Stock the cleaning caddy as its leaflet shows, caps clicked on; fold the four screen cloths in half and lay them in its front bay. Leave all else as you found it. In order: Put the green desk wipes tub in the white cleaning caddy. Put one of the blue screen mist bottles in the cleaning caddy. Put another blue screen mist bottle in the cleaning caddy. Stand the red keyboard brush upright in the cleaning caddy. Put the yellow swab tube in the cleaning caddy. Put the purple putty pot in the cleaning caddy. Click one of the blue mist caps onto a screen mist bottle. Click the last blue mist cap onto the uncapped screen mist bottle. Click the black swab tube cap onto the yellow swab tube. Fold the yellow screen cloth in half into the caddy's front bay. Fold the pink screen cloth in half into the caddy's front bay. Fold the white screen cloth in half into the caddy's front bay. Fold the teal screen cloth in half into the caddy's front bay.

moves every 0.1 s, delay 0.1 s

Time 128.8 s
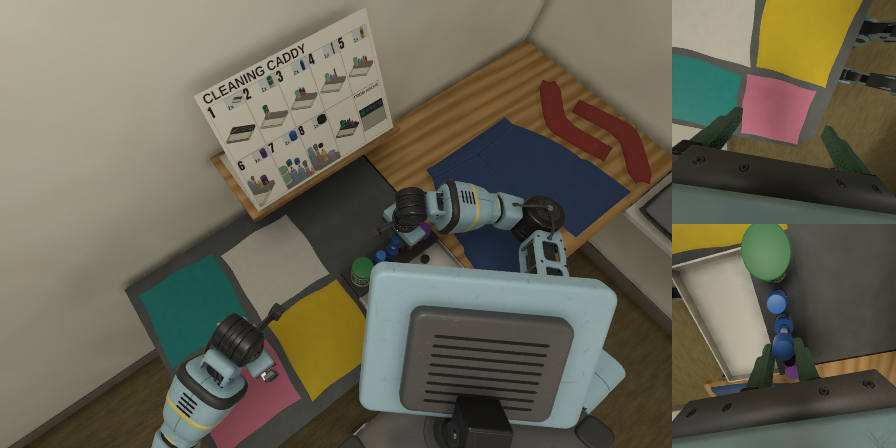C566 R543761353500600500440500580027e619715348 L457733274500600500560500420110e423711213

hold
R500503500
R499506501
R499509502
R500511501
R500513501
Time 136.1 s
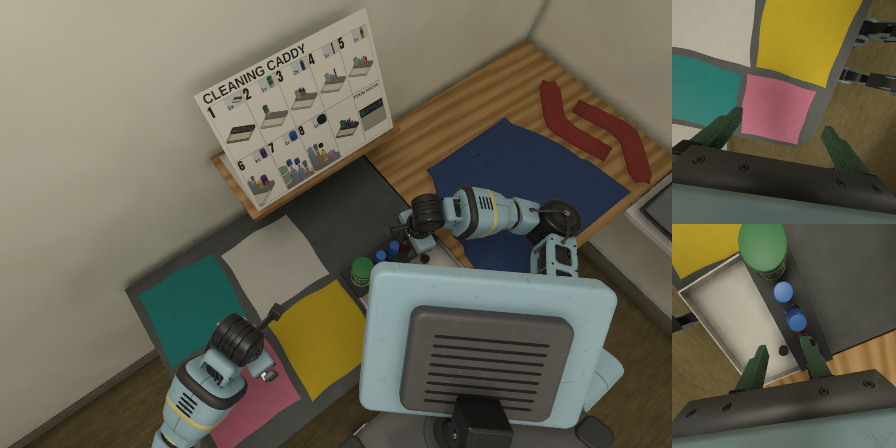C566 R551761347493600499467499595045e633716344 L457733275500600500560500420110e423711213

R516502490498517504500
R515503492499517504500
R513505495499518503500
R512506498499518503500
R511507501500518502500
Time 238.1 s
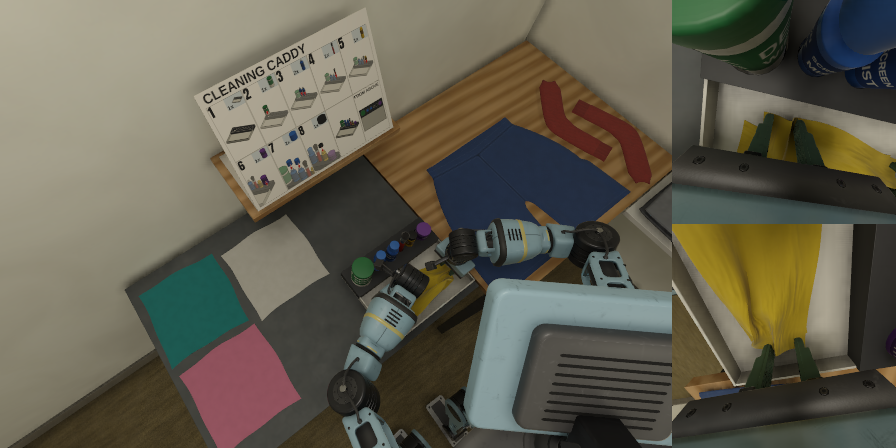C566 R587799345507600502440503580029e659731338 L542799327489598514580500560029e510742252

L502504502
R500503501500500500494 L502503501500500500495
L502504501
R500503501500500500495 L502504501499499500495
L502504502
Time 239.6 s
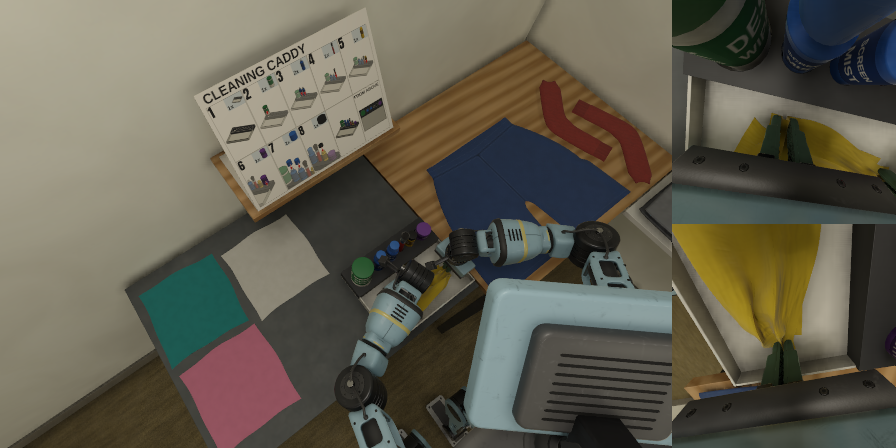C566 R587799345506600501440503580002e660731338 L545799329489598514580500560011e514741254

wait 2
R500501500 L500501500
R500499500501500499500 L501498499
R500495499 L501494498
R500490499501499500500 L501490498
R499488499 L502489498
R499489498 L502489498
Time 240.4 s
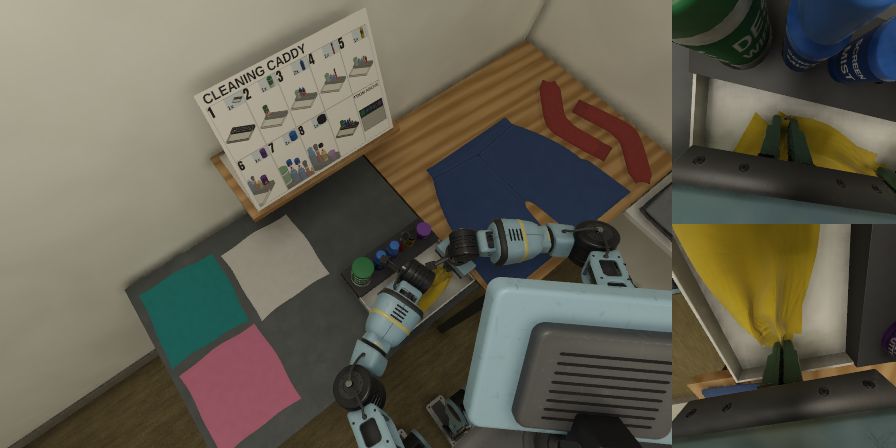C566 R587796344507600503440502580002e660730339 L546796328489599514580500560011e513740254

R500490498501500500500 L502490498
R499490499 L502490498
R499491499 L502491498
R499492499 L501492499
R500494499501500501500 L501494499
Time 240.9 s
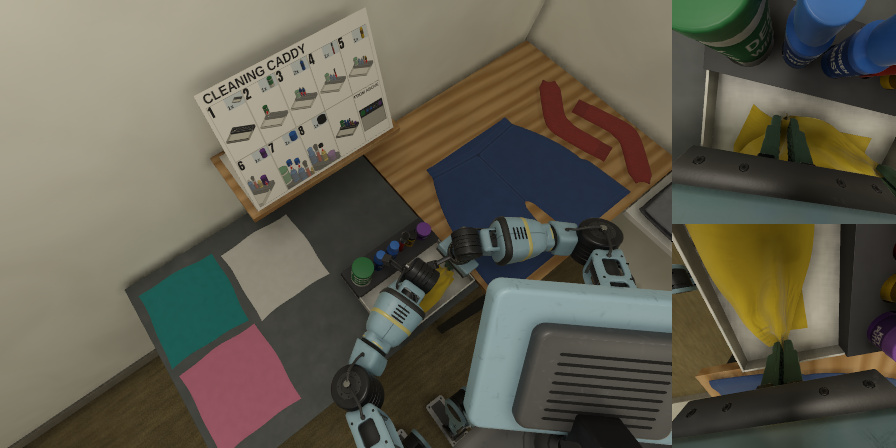C566 R587791344507600504440501580002e660728339 L547791327489599514580500560011e512739254

R500495500 L501496499
R500498500 L501498499
L500499500
hold
hold
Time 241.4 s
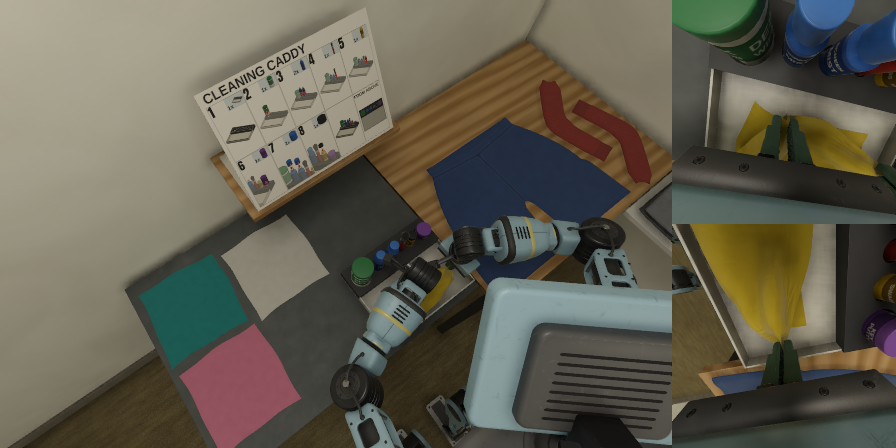C566 R587789344506600505440500580002e660727339 L547789327489599513580500560011e512739254

R500496499 L501495498
R500491498499500501500 L502489496
R500485498 L502483494
R501482497498500501500 L502479493
R501480497498500502500 L502477493
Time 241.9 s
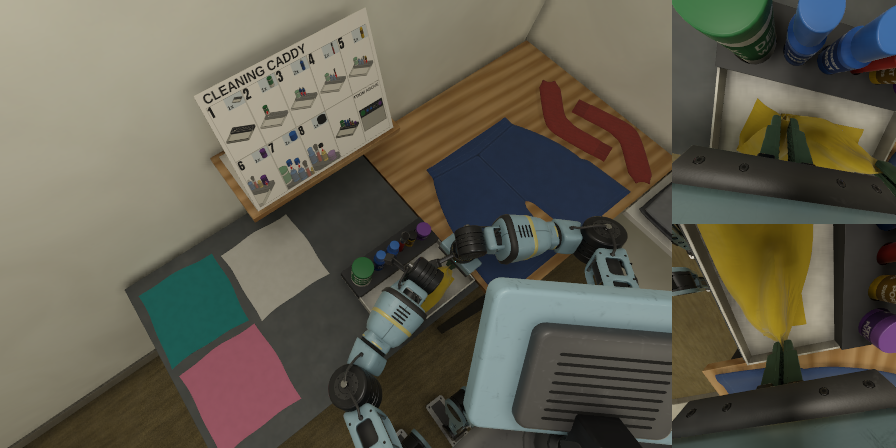C566 R587785343505600504440500580002e661725340 L548784325489599514580500560011e510737254

R501481497 L502477493e493490502
R501481497499500501500 L502477493e494490502
R500480497499500502500 L502476493e495490502
R499480498498500502500 L502477494e494486503
R499481499 L501476495e491480504
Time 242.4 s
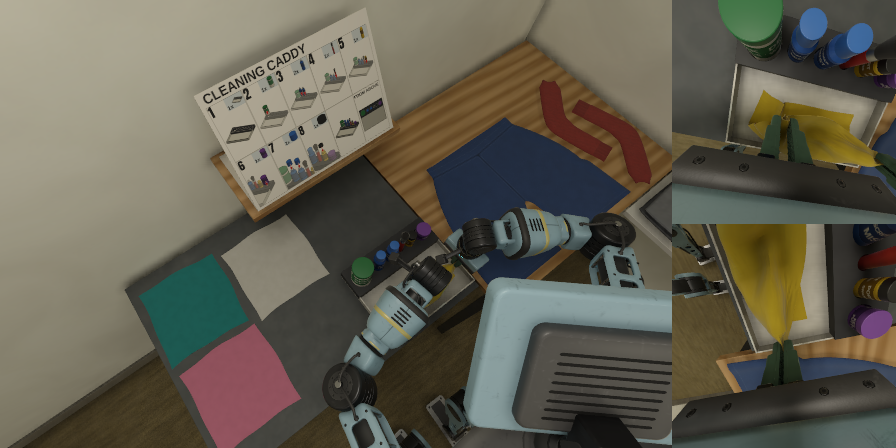C566 R587774341501600501440500580002e663722340 L549771322490599514580500560011e507731256

R498479501499500501500 L500476496e490476504
R496478501 L499476497e491474503
R496477503 L498476499e492473503
R495477504 L497476500e492473503
R495478505 L497477500e493473502
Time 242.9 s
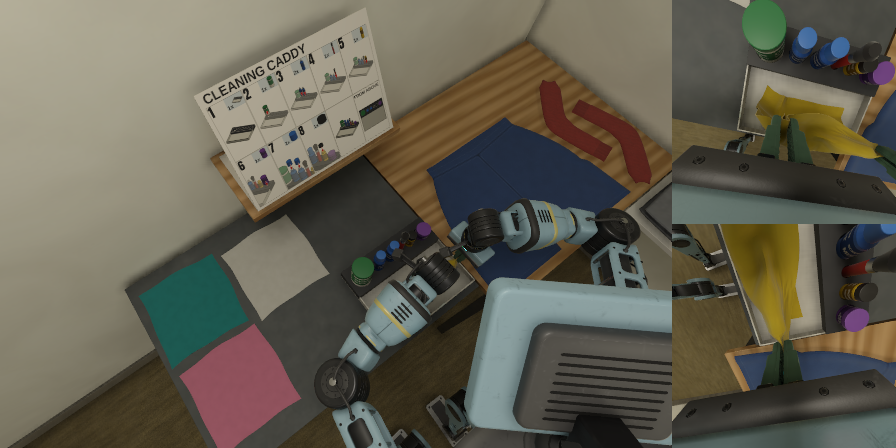C566 R585762342500600500440500580002e661717342 L549758320489599514580500560011e502718258

R494477505 L497475501e494472501
R493476505 L496475501e495472501
R493478506 L496477501e495473500
R493478508e491484504 L495477503e497478500
R492479510e491479504 L494478506e500484500
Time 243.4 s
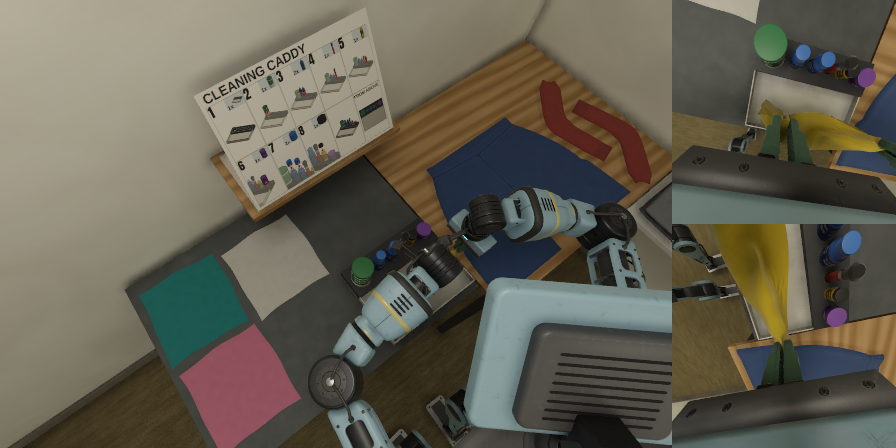C566 R582750345500600499440501580002e656711344 L547745321489599514580500561011e500703258

R490482512e489483503 L492482509
R488486514e488485503 L491485512
R489489515e490485502 L490488513
R491490514501500500500e489489502 L491490512
R492492510e491494501 L494492509501500500500
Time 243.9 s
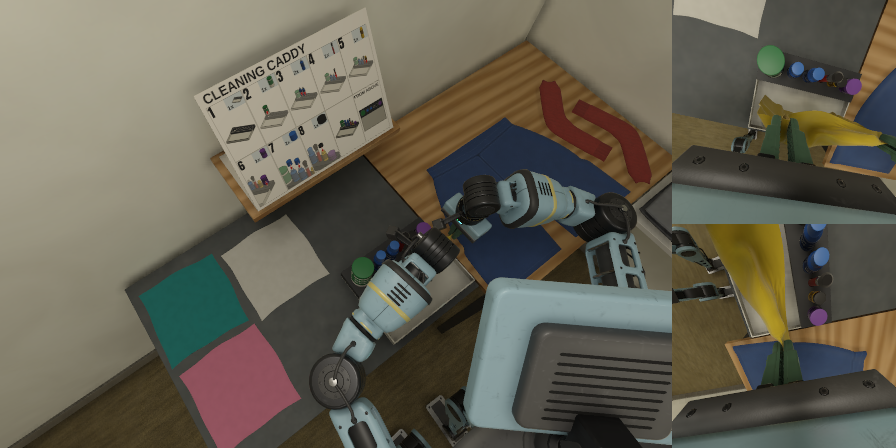C566 R576741352500600499440501580002e651703345 L542736326490599513580500561011e502698259

R495496507 L496496506
L497496504
R499500501
hold
hold
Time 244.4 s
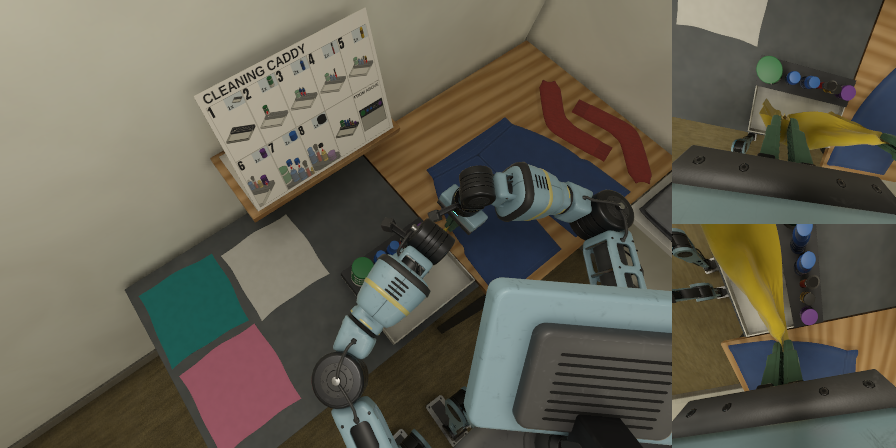C566 R574740354500600500440500580002e649703345 L540735329490598514580500561011e502697259

hold
hold
hold
hold
hold
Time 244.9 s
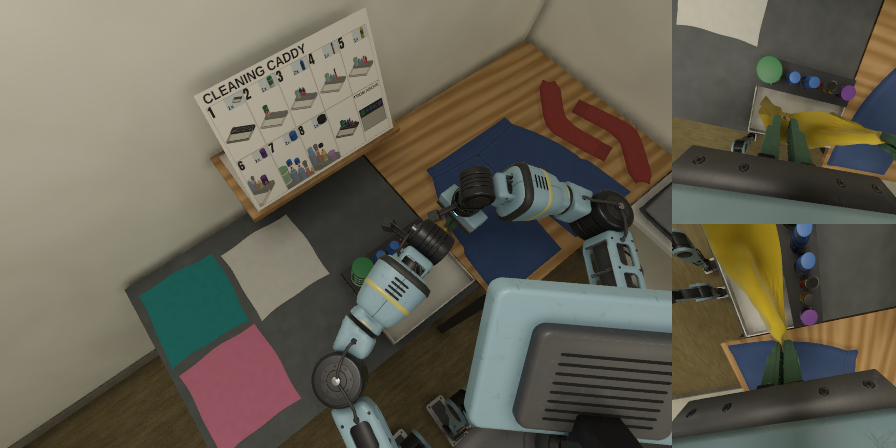C566 R574740354500600500440500580002e649703345 L540735329490598514580500561011e502697259

hold
hold
hold
hold
hold
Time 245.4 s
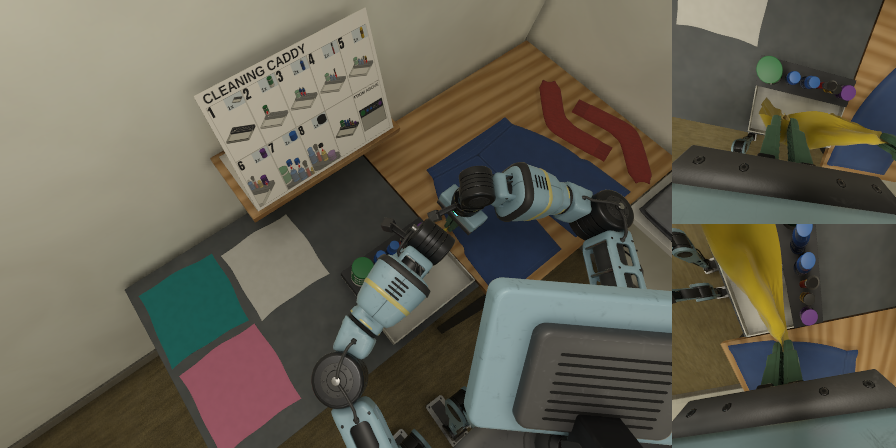C566 R574740354500600500440500580002e649703345 L540735329490598514580500561011e502697259

hold
hold
hold
hold
hold
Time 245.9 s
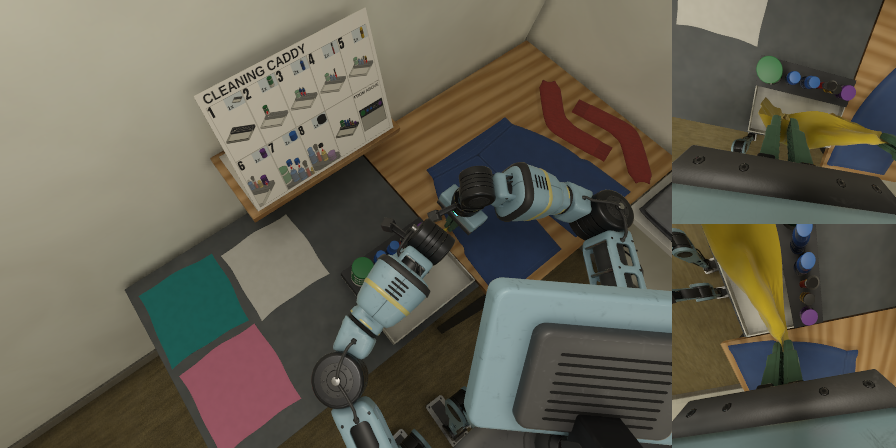C566 R574740354500600500440500580002e649703345 L540735329490598514580500561011e502697259

hold
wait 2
L500500500502500502500
L500501500505500503500
L499501500508500505500
L499501501509500507500
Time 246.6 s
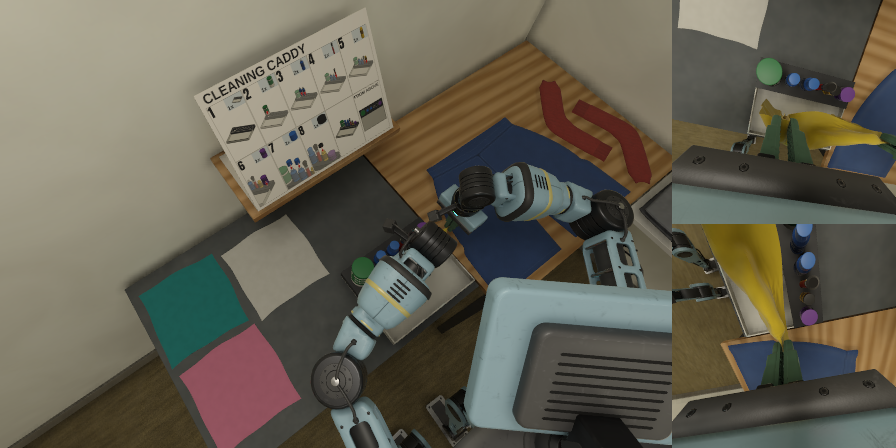C566 R574740354500600500440500580002e649703345 L540735329487597519580499561011e501698258

L498501501510500508500
L499501501510500508500
L499501500510500508500
L499501500510500508500
L499501500510500508500
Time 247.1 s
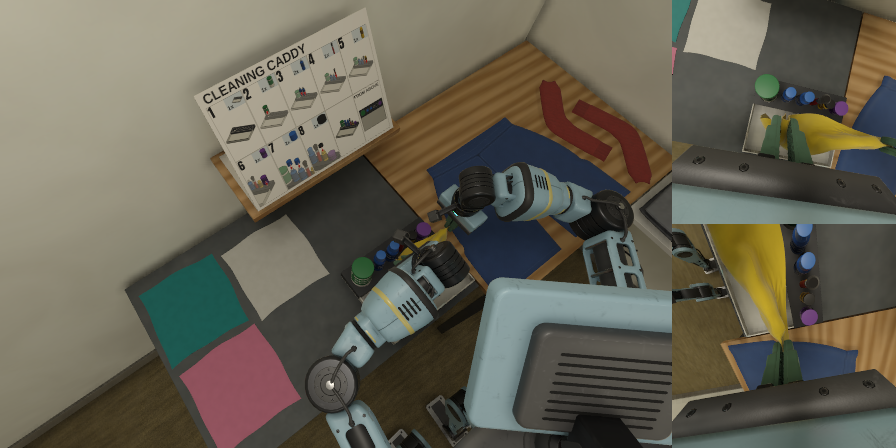C566 R574740354500600500440500580002e649703345 L540735329473589536580500560011e498697257

L499501501510500508500
L499500501510500507500
L499500500511500507500e497496498
L499500500511500508500
L499500500510500508500
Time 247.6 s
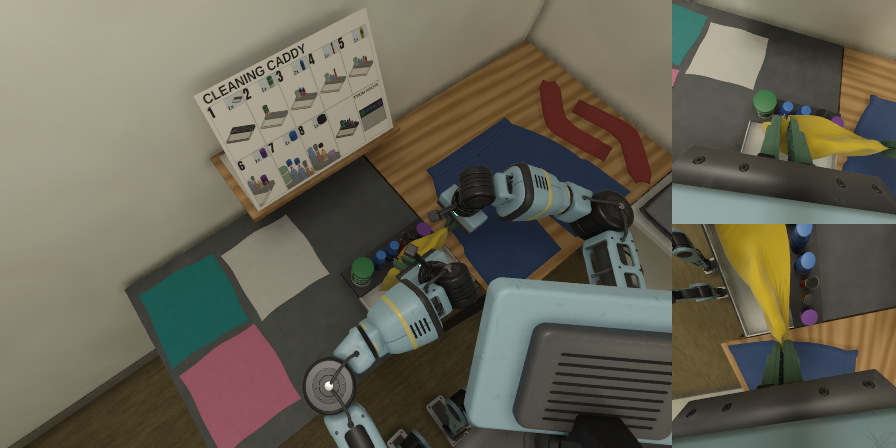C566 R574740354500600500440500580002e649703345 L539736329461576552580500560011e497696256

L499500500508500507500
L499500500508500506500
L500500500506500504500
L500500500504500503500
L500500500502500502500
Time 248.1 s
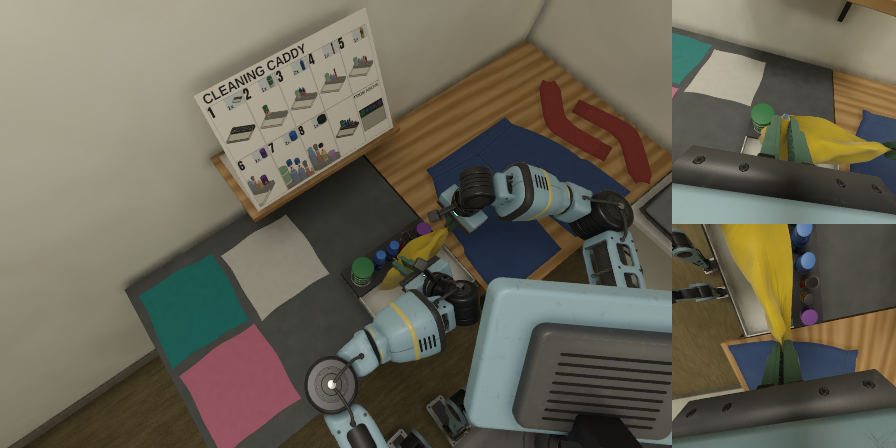C566 R574740354500600500440500580002e649703345 L539735329454563562580500560011e497696256

hold
hold
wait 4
R497501501 L497501500
R494503502 L494503501
R491506503 L491505502
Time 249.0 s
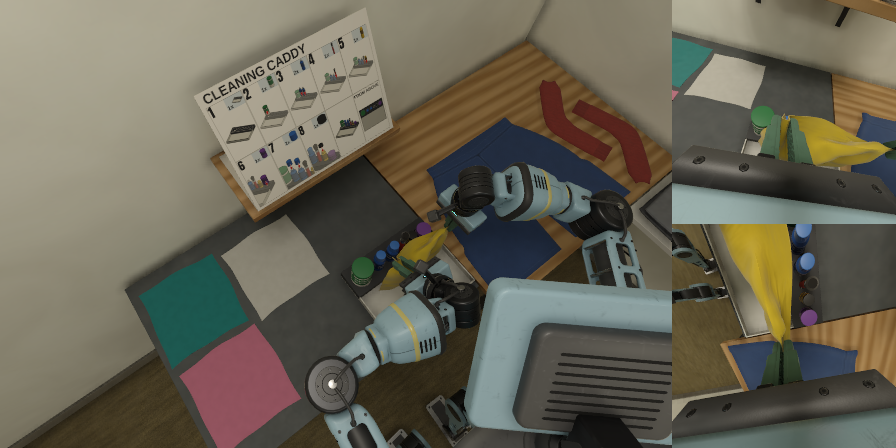C566 R573740355500600500439500580002e648703346 L538736329453562563580500560011e497697256

R491508504 L491508502
R495510501 L495511500501499500500
R499513498 L500513498e500504500
R503513496 L503512496500500500500
R505512494 L505512494498500499500
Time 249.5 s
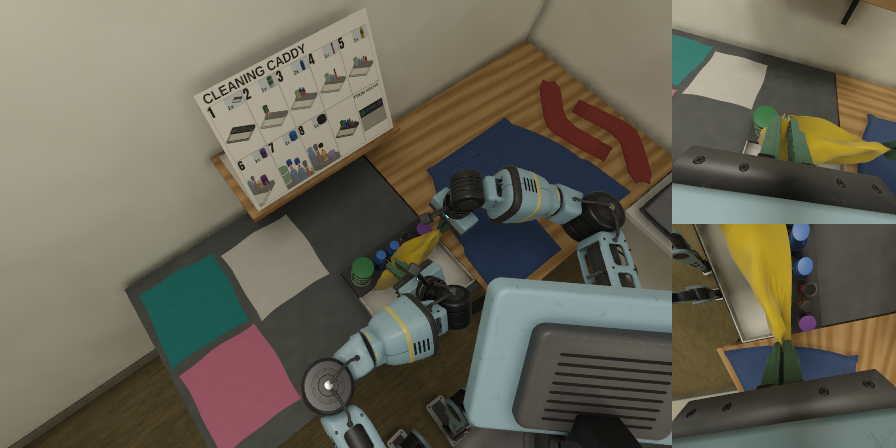C566 R571746355500600500440500580002e646705345 L536741329452561563580500560011e496699255

R505512492 L505512492
R505511492 L506511492499500499500
R506510492 L506511492499500499500
R507511492 L506511492498500499500
R506511493 L506511492498500499500
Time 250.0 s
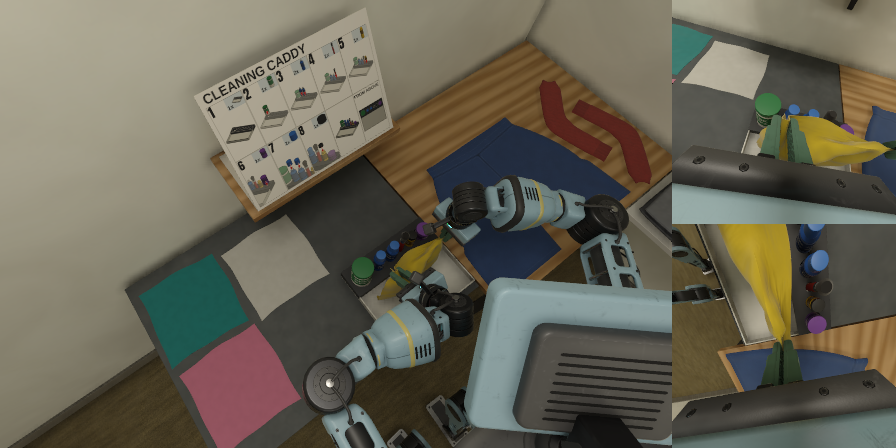C566 R574752350500600500440500580002e650708345 L539748325454564561580500561011e496703256

R506511492 L506511492498500499500
R506511492 L505511492499500499500
R506511492 L505511492499500499500
R506511492 L506511493498500499500e501504501
R506511492 L506511493498500499500e501503501
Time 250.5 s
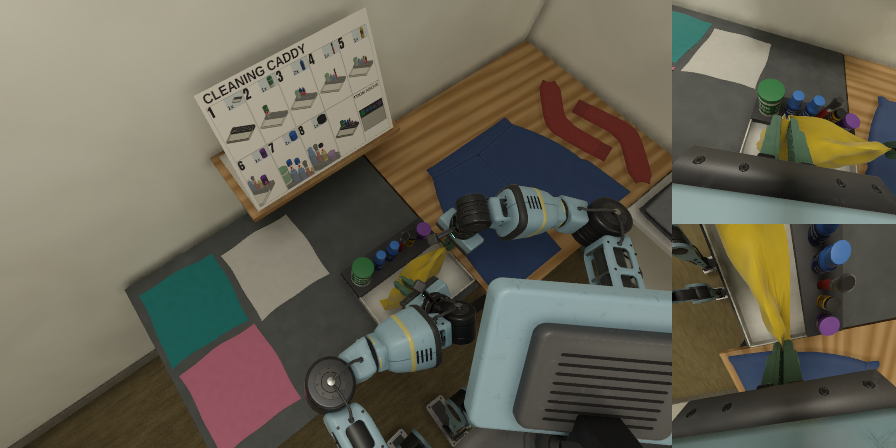C566 R577758346500600500440500580002e654711344 L542754321455567559580500560011e497706256

R506511492 L506511492498500498500
R506510493 L506510492
R506511492 L506511492498500499500
R506511492e507500499 L506511492498500499500
R505511492 L506511492
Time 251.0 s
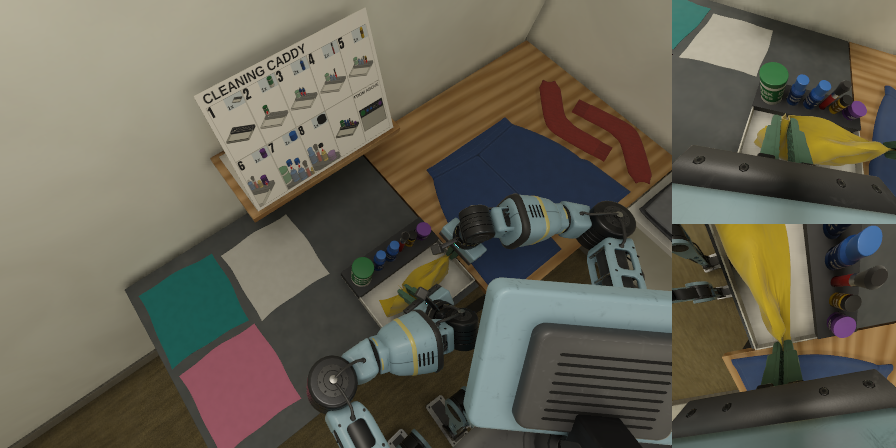C566 R581764342500600500440500580002e658713343 L545759316457570557580500560011e498710256

R506510492 L506511492499500499500
R506511492499500500500 L506511492498500498500
R506511492 L506510493
R506511492 L506510493498500499500e503504501
R506511492 L506511492498500499500e503504501
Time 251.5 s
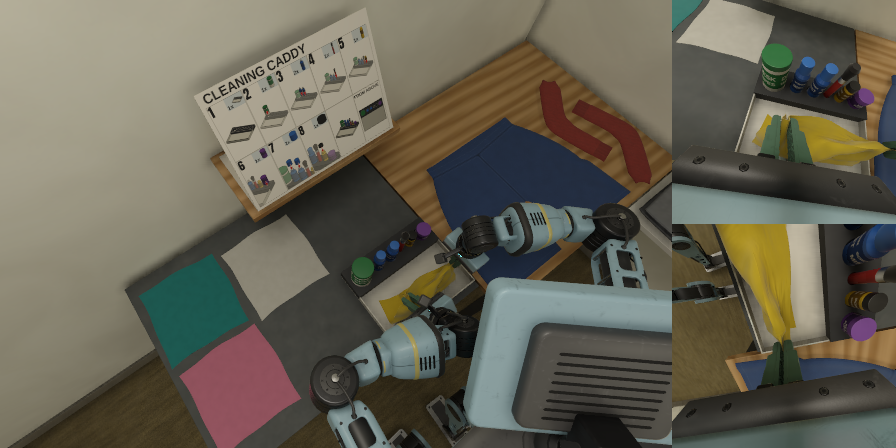C566 R584770338500600500440501580002e661715342 L549765312458572555580500560011e499714257

R505509493 L505510492498500499500
R505508494 L504509494
R503506495 L503506496499500499500
R502505497 L503504497
R501502499 L501502498
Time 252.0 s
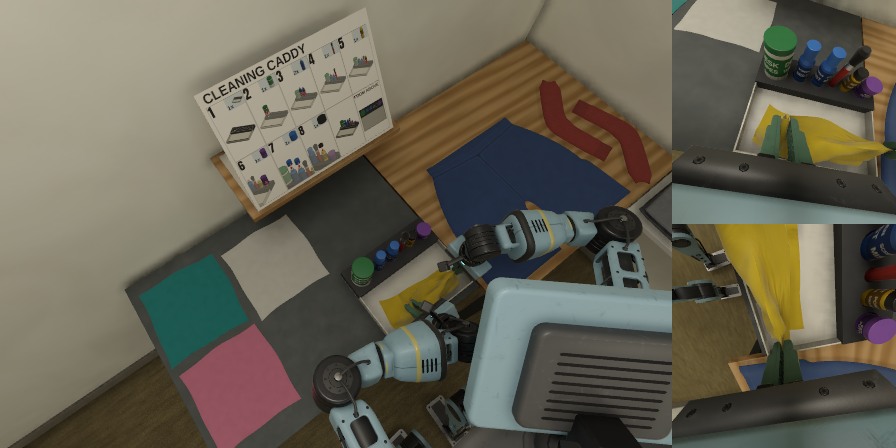C566 R586774335500600500440500580002e663717342 L551769309459574553580500560011e500716257

hold
hold
hold
R498497502 L499496502
R495493505 L497492504501500501500
R493489508 L495488507502500501500
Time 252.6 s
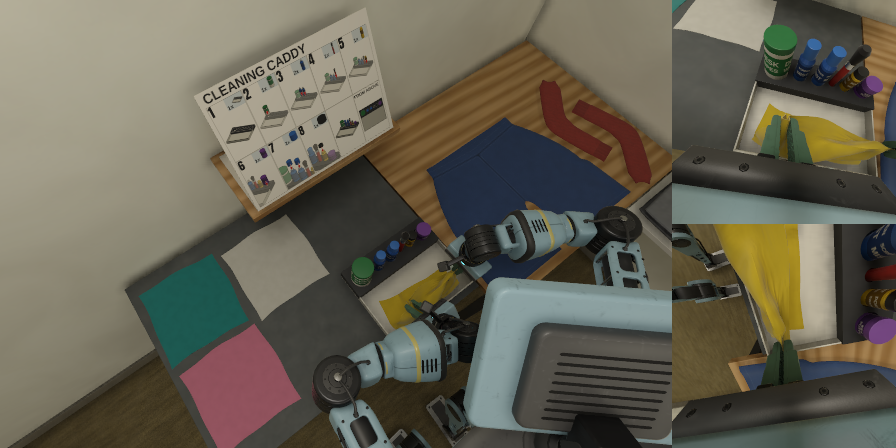C566 R585772336500600500440500580002e662716342 L550768310459574554580500560011e500716257

R492487509 L493485509503500502500
R492487510 L493484509503500502500
R491487510501500500500 L493484509502500502500e497487500
R491486510 L493483509502500502500e498486500
R491486510 L493483509503500502500e498488500
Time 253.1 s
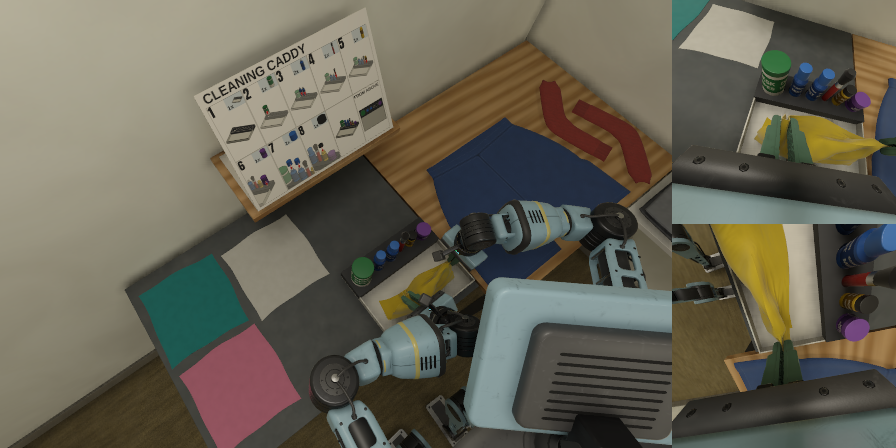C566 R581765341500600500440500580002e658713343 L547759315457570557580500560011e498710257

R491486510 L493484509503500502500e498490500
R491486510 L493484509502500502500
R492486511 L493484509502500502500
R491487511 L493484509503500502500
R491488511 L493484510503500502500
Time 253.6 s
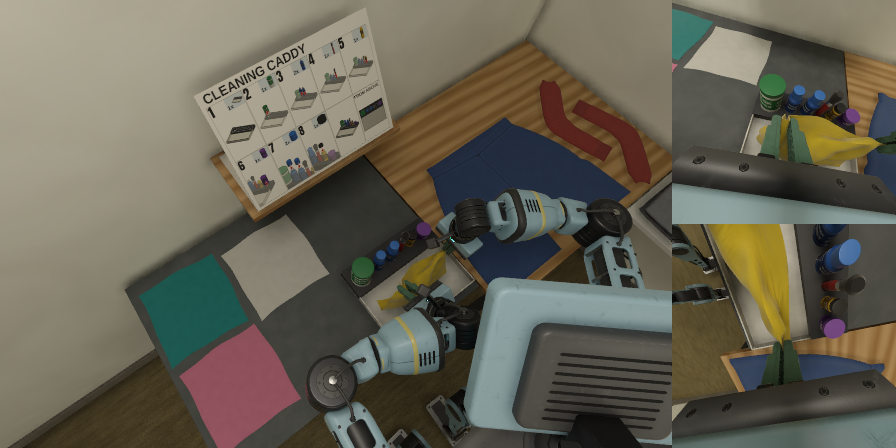C566 R576758346500600500440500580002e653711344 L543751319454565560580500560011e497705256

R491488511 L492485510502500501500
R491489511501500501500 L492486511502500501500
R491490512 L491486512503500502500
R491492512 L491487512e497489498
R491492511 L491487511502500502500
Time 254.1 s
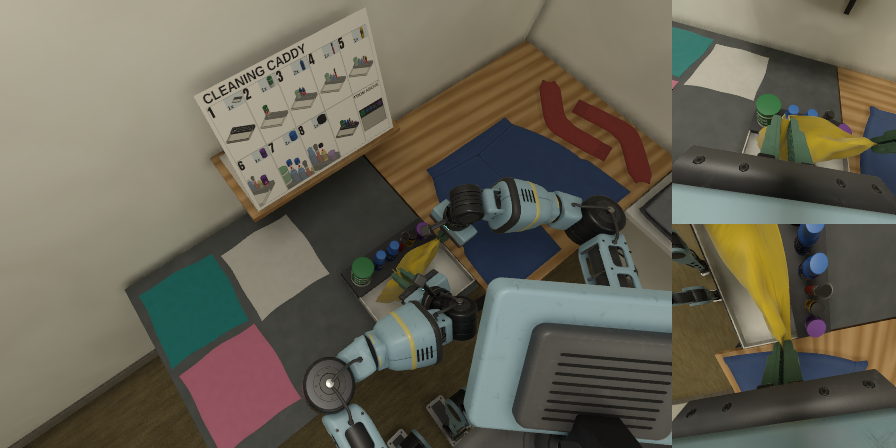C566 R571752353499600500440499580002e647708345 L538743325452562563580500560011e496700256

R492492511 L492488510502500502500
R493494509 L494491509502500501500
R495496507 L495493508
R496497506 L496496506
hold
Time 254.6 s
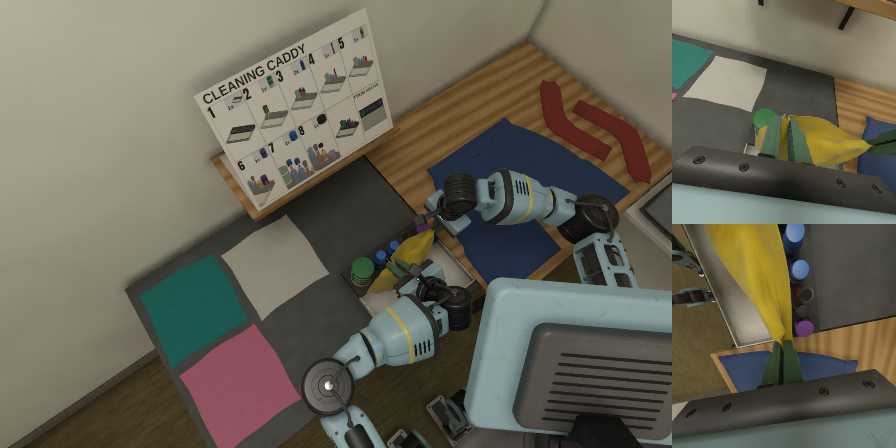C566 R568750357499600500440499580002e643707345 L535739330451559564580500560011e495698255

hold
hold
hold
hold
R500503500 L500502500
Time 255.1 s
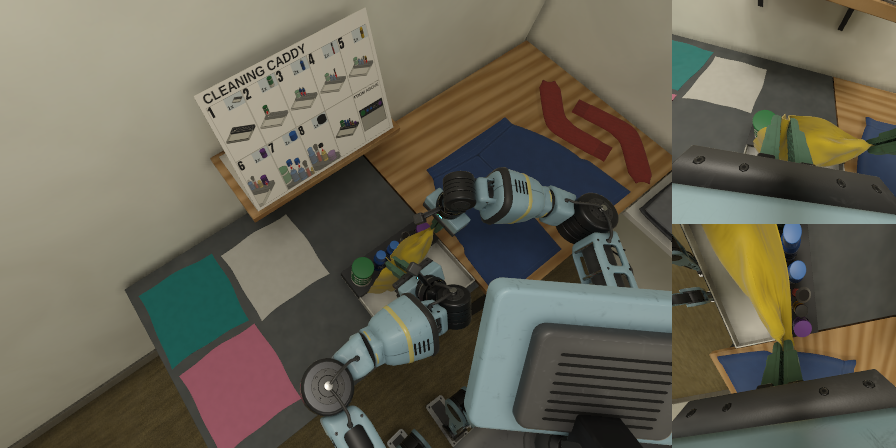C566 R568749357499600501440499580002e643707345 L535739330451559564580500560011e495698255

R500506500 L500505500
R500509500499501499500 L500509500
R501511500 L501511499
R502512499 L502512498
R503511498 L503511497501500501500
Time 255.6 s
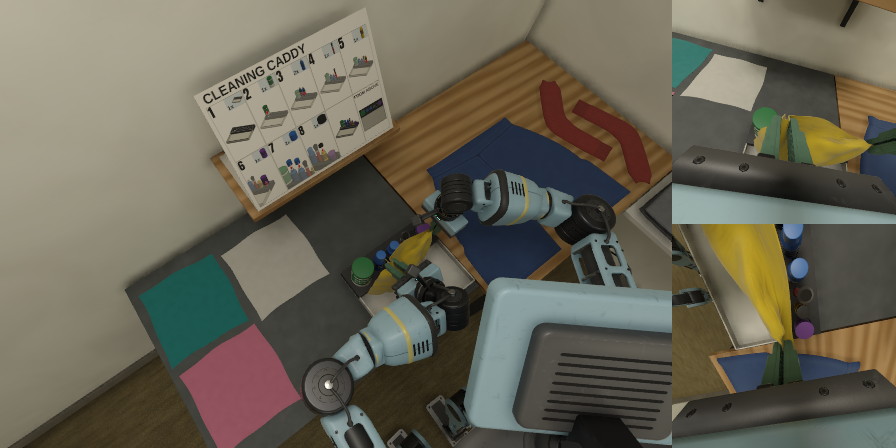C566 R568754357500600500440501580002e643709345 L535743330451559564580500560011e495701255

R503510496 L503510496e501502501
R503511495e505502500 L504510495500500500500
R503511495 L503510495
R503510496 L503511495499500499500
R504511496 L502512496498500499500
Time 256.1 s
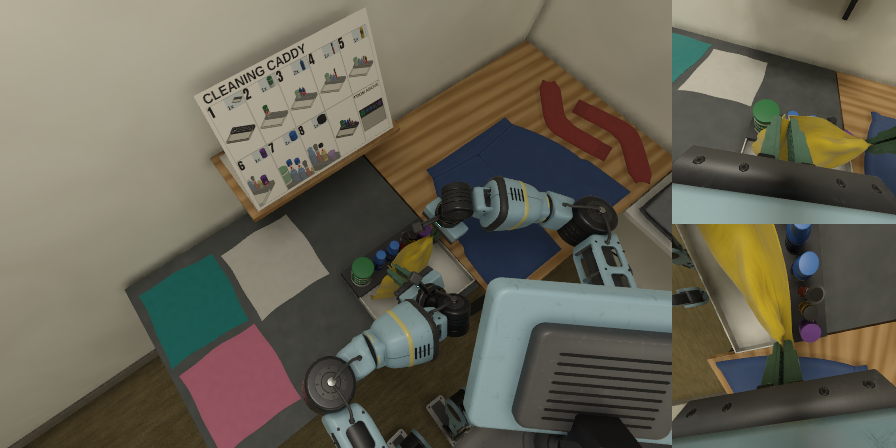C566 R570760355500600500440500580002e646711345 L537749327451559565580500560011e496703256

R503511496 L502511497
R502511496 L503511497499500499500
R503511496 L503511496499500499500
R504510495 L503510495498500499500
R504509495 L504509494498500499500
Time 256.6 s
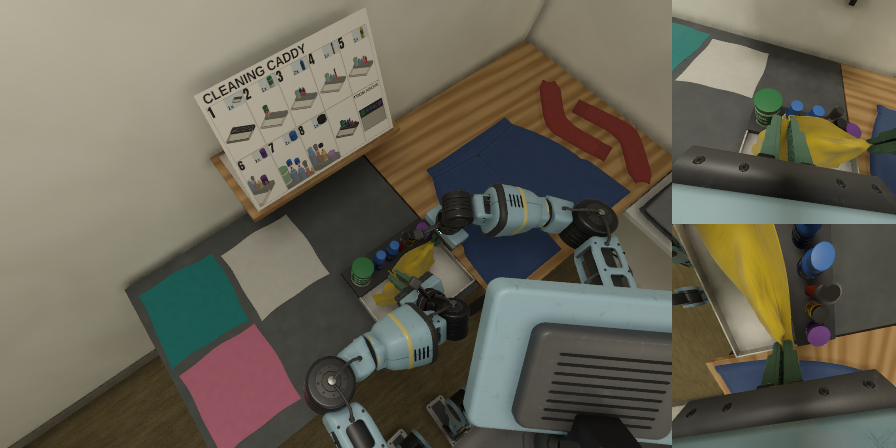C566 R571766353500600500440500580002e648714345 L538755325452561563580500560011e496707256

R504509494 L505509493498500498500
R505509493 L505509493498500498500
R505509493 L505509494498500499500e502502501
R505509493 L505509494498500499500
R505509493 L505508493
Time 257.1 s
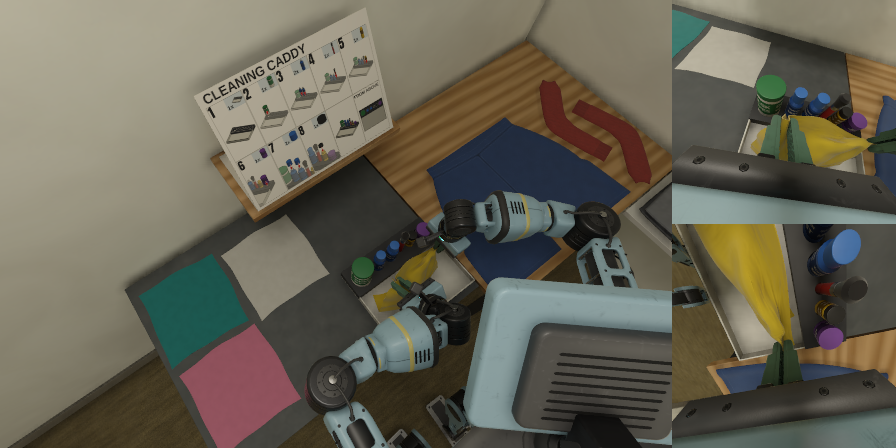C566 R574770349500600500440500580002e651716344 L541759322454565561580500560011e497709256

R505509493 L505508493498500499500
R505508494 L505508494498500499500
R505508494 L505509494499500498500
R505509493 L506509493499500498500
R505509493 L505508493
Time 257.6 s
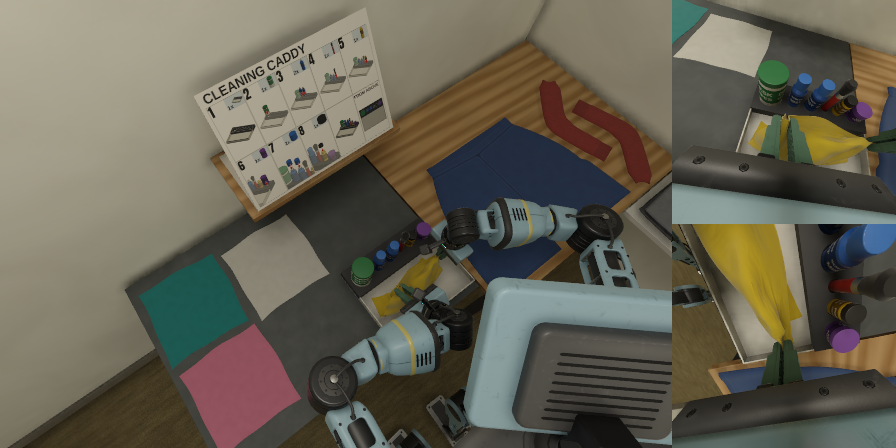C566 R577775346501600500441500580002e654718343 L544764318456568559580500560011e498713256

R505507494 L505507494498500500500
R504506495 L504507495
R503505496 L503505496499500499500
R502504497 L502504497
hold
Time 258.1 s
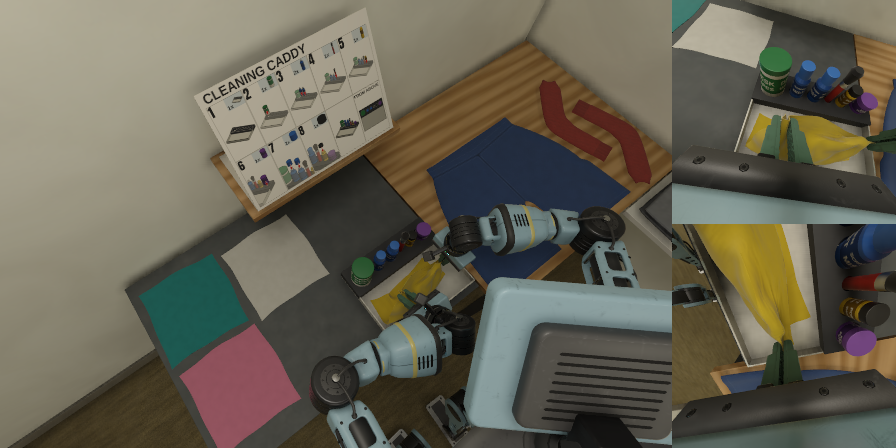C566 R579778343500600500441500580002e656719343 L546767316457569558580500560011e498715256

hold
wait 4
R502501499 L501501500
R504501498500499500500 L502502499499500500500
R507502498 L504502499499500499500
R508502497 L506502499499500499500e503499502
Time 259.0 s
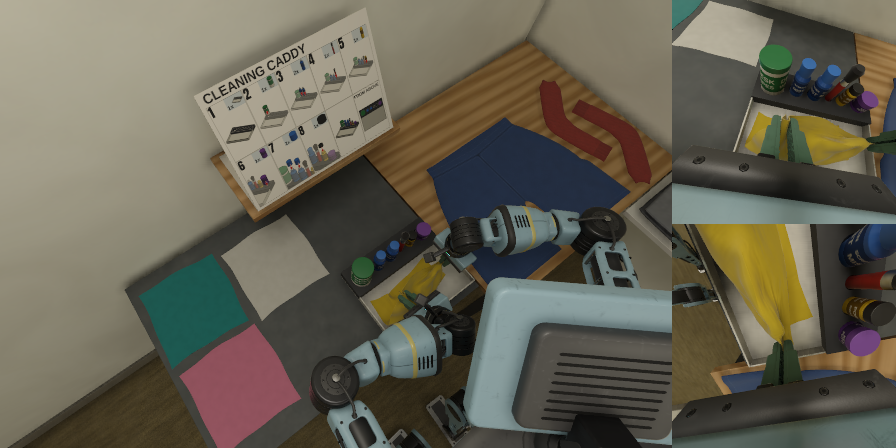C566 R580779342500600500440500580002e657719342 L546768315457570557580500560011e499716256

R509502497 L506503499499500499500e504499502
R509502497 L506504499499500499500
R509503496499500501500 L506504498498500499500
R509504496 L505504498
R508504497 L505504499499500499500
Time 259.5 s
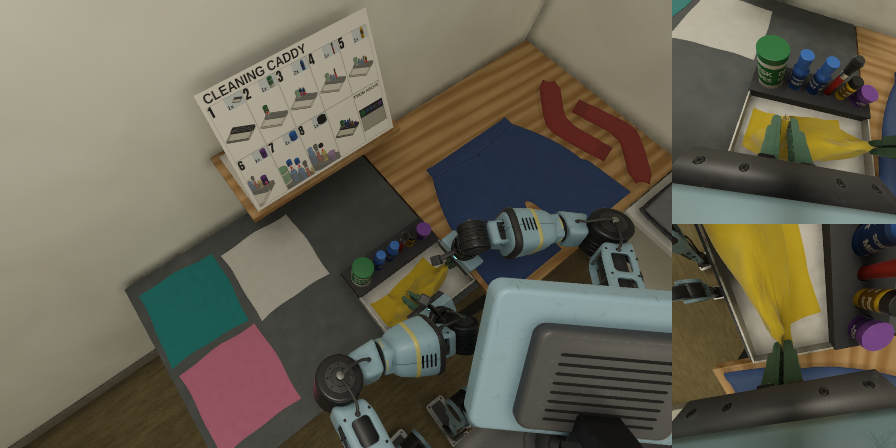C566 R585780341500600500440500580002e662719341 L550769315458572556580500560011e501716257

R507505498 L505505499499500499500
R507506497 L505505499499500499500
R507506497 L505505498499500499500
R506505497 L505505498499500499500
R505504498 L504504499
